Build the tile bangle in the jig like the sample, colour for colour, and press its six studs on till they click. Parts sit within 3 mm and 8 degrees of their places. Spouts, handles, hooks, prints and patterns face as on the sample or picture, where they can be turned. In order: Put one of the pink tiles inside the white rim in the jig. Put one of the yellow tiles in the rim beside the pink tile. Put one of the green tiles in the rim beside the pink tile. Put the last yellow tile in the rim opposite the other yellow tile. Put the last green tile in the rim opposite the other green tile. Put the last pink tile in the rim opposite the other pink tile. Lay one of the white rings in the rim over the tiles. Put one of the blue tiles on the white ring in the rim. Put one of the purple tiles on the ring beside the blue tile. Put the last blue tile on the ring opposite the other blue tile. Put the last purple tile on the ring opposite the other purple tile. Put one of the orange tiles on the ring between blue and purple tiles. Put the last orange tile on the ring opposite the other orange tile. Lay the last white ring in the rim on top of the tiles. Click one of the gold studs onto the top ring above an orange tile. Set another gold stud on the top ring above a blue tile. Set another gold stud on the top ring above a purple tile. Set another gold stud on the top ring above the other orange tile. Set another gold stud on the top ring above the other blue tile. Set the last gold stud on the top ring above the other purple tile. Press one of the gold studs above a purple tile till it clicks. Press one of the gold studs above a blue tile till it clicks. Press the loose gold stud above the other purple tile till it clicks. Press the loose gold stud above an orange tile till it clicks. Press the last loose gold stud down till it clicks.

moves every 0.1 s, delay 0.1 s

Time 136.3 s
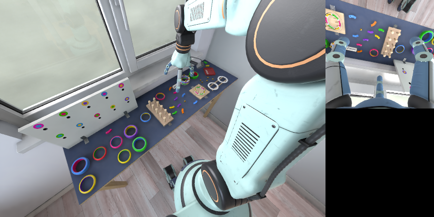C556 R521596361500600501408501462142t500418647i571541647m429541647e539509279

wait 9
Rt500501500i499500500m501500500
R500502500t500512500i490494500m510494500
R500504500
Rt500510499i491495499m509495499
Rt500507499i491495499m509495499
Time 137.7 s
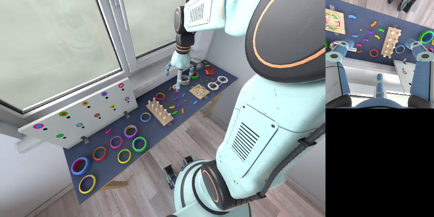C556 R521597361500600501408501462126t500429647i561535647m439535647e539509280

Rt500506500i490495500m510495500
Rt500505500i490494500m510494500
Rt500506500i489494500m511494500
Rt500507500i490494500m510494500 B500499500
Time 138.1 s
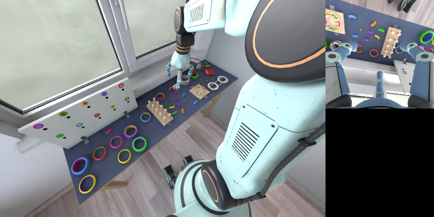C556 R521597361500600501408501462104t500437647i550529647m450529647e539509280

Rt500508500i490494500m510494500 B501497501
Rt500508500i490494496m510494496 B501494502
Rt500509500i490494492m510494492 B502491503
Rt500509500i488493487m512493487 B503488503
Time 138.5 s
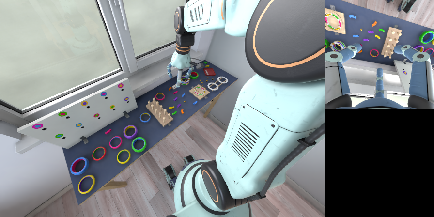C556 R521597361501600501408501462077t500446646i537522645m463522645e539509279

Rt500510498i490494490m510494490 B503486504
Rt500512493i490494494m510494494 B503484505
Rt500512490i491495498m509495498 B504482506
Rt500512489i495497499m505497499 B505479506
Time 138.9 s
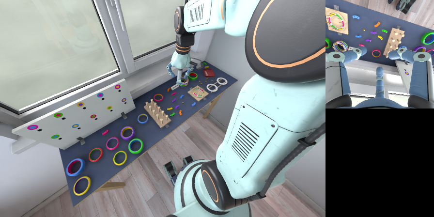C556 R521597361501600501408501462048t500460642i524514633m476514633e538509279

Rt500510492i495497499m505497499 B505477507
Rt500508496i497498500m503498500 B506475507
Rt500506499 B506473508
Rt500505500 B506472509
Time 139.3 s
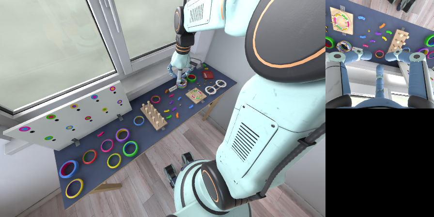C556 R521597361501600501408501462031t500473633i519511633m481511633e538509279

Rt500505500 B507470509
Rt500504499i498499499m502499499 B507468510
Rt500504498i495497497m505497497 B508466510
Rt500501500i501500500m499500500 B508465511
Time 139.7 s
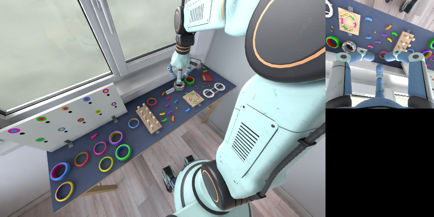C556 R521597361501600501408501462025t500479632i517510632m483510632e538509279

Ri502501501m498501501 B508464511
B508463511
B509462511
B509461512
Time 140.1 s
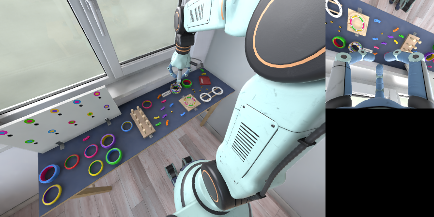C556 R521597361501600501408501462026t500479632i518510633m482510633e537509279

B509461512
B509461512
B509460512
B509460512
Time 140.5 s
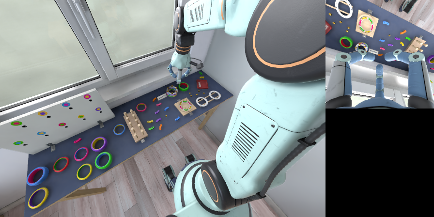C556 R521597361501600501408501462026t500479633i518510633m482510633e537509278

B509460512
B509461511
B509462511
B509462512
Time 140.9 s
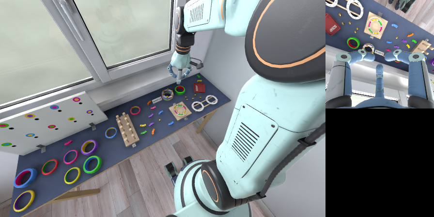C556 R521597361501600501408501462026t500479633i518510633m482510633e537509278

B508463512
B508464511
B508465510
B508467510
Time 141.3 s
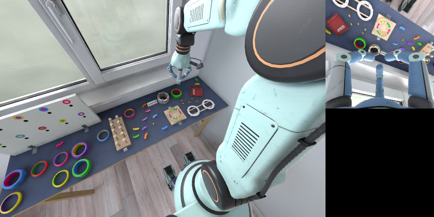C556 R521597361500600501408501462026t500479633i518510633m482510633e537509279

B507468510
B507470509
B506471508
B506473508
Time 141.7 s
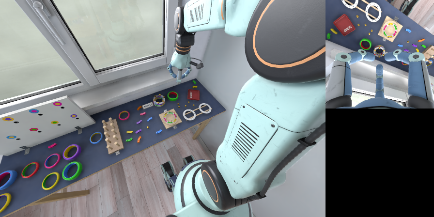C556 R521597361500600501408501462026t500479633i518510633m482510633e538509279

B506474508
B505477507
B504479506
B504482506
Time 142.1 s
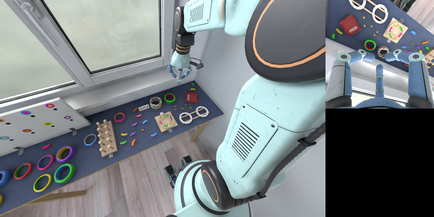C556 R521597361500600501408501462026t500479633i518510633m482510633e538509279

B504484505
B503486504
B502489503
B502491503
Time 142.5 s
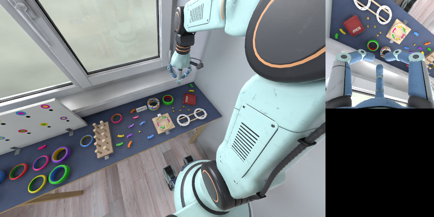C556 R521597361500600501408501462026t500479633i518510633m482510633e539509279

B502494502
B501497501
hold
hold
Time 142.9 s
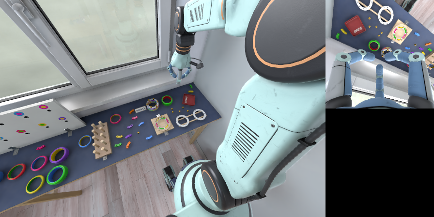C556 R521597361500600501408501462026t500479633i518510633m482510633e539509279

hold
hold
hold
R500504500e500504500
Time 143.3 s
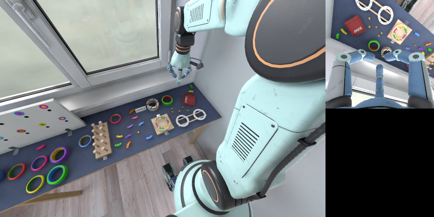C556 R521597361500600501408501462026t500479633i518510633m482510633e539509280

R500511499e500511500
R500519499e500519500
R500523499e500522501
R500525500e500522501
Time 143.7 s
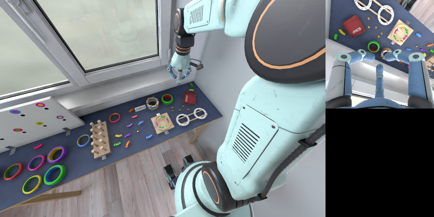C556 R521598361501600500408501462026t500479633i518510633m482510633e539508280

R500523501e500521501
R500519501e500520500
R500512500e500518498
hold
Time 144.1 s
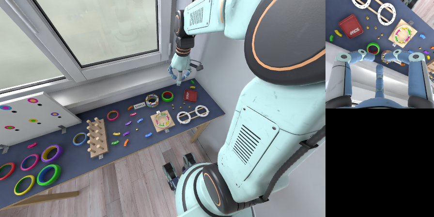C556 R522598361501600501408501462026t500479633i518510633m482510633e539509279

hold
hold
hold
hold
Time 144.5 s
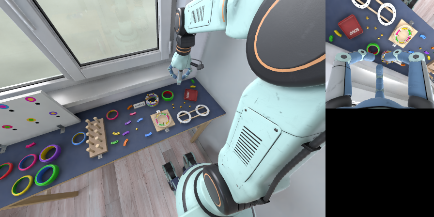C556 R522597360500600501408501462026t500479633i518510633m482510633e539510279

R493504498500496500500
R484509496500490500500
R472517493500483500500
R462523490500477500500
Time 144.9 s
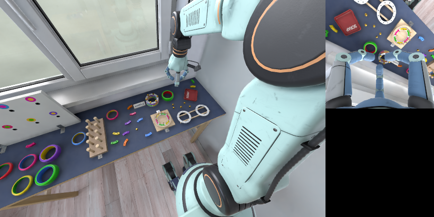C556 R517600359501600501412501452026t500479633i518510633m482510633e539510279

R457526489500473500500
R455527489500472500500
R455527489500472501500
R455527489500472501500
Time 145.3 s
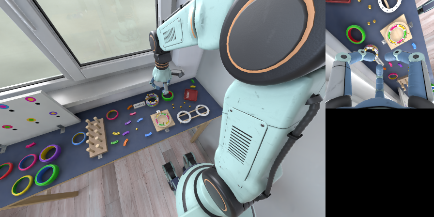C556 R498611355501600501438501421026t500479633i518510633m482510633e533512283

R455527488499472501500
R455526488499473501500
R454527489500473501500
R455527489500473501500
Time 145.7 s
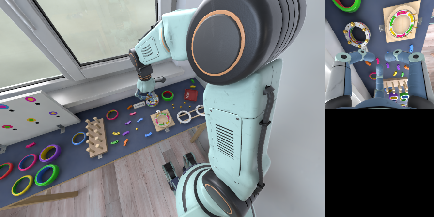C556 R477623350501600500476500403026t500479633i518510633m482510633e524517289

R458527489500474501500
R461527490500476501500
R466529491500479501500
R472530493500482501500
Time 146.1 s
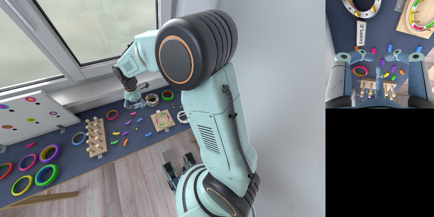C556 R459635345501600500515500401026t500479633i518510633m482510633e513525294

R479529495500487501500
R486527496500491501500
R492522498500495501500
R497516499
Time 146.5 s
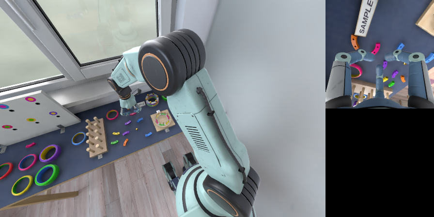C556 R451648343500600500533500405026t500479633i518510633m482510633e504532298

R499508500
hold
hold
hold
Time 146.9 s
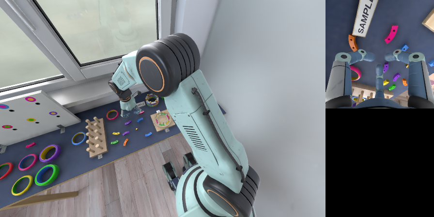C556 R450651343500600500533500406026t500479633i518510633m482510633e502535299

hold
hold
R502495500501500500500
R506490500503500501500
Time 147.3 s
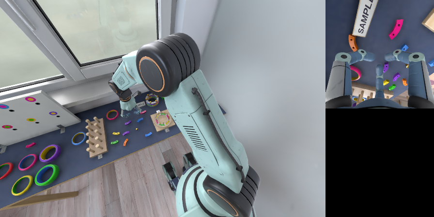C556 R450651343500600500533500406026t500479633i518510633m482510633e503535299

R518489501508500503500
R529491501512500505500
R531500501512500505500
R525509502510500504500
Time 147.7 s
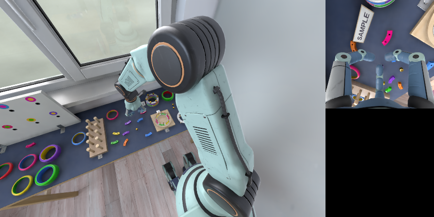C556 R459646344494599513533514407026t500479633i518510633m482510633e509527294

R513512503506500502500
R505510502503500501500
hold
R500502500
